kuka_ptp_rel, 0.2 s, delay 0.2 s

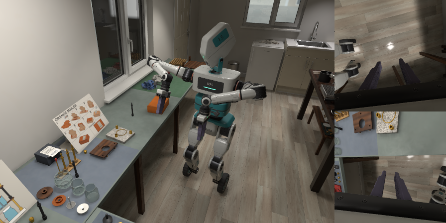R joints 133 64 -124 132 -95 71 -24, 437 -257 231, 42 1 -91, -91 0 -42, 27. L joints 115 27 -115 103 -78 72 -15, 471 106 181, 14 1 -99, 99 8 14, 56. Torso joints 355. Base. Camera 1573 561 1064, -72 -47 -51, -55 83 1

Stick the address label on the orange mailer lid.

R: PTP_REL {A1 0.08, A2 0.24, A3 -0.02, A4 0.12, A5 -0.03, A6 0.04, A7 -0.08}
L: PTP_REL {A1 0.07, A2 -0.08, A3 0.03, A4 0.08, A5 0.00, A6 0.04, A7 0.15}
SET_base({forward 57.8, left 0.7, turn_left 1.49})
